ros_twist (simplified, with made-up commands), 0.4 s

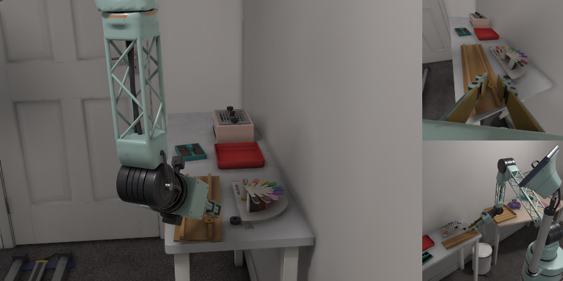R 784 93 58, 38 72 -58, 89 -46 0, 30. Base. Camera 722 -995 649, 6 93 -35, 100 -8 -2

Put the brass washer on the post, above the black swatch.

twist: {linear: {x: -0.003, y: -0.001, z: -0.001}, angular: {x: 0.00, y: 0.00, z: 0.00}}
gripper: {position: 0.030}
cmd_vel: {linear: {x: 0.000, y: 0.000}, angular: {z: 0.000}}
